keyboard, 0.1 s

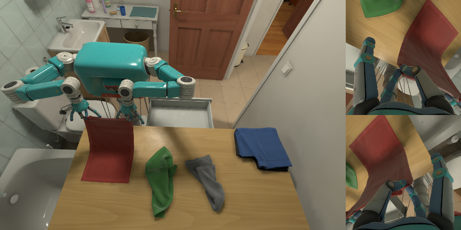R -457 810 521, 3 98 -22, -16 22 96, 1, tips 0 0 121, 75 0 122, 0 15 122, -75 0 122. L -209 809 516, -5 98 -21, -21 -22 -95, 0, tips 0 0 122, 77 0 122, 0 -14 121, -76 0 122. Base. Camera 1881, 4 82 57, 100 -4 0

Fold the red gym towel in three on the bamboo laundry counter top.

R> d1 w9 i1 e1 x1 L> r1 w9 i1 q1
